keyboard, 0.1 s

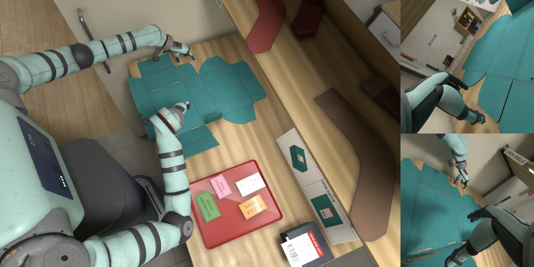R -56 781 400, 3 100 6, 38 -6 92, 81, tips 13 -11 103, 18 89 104, 3 89 106. L -49 873 749, 19 97 14, -98 19 -1, 40, tips 13 -3 106, 13 -76 106, 5 -36 61. Base. Camera 912, 2 92 40, 100 -2 0

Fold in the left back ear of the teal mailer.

R> d2 f2 w4 k1 q1 L> f7 z10
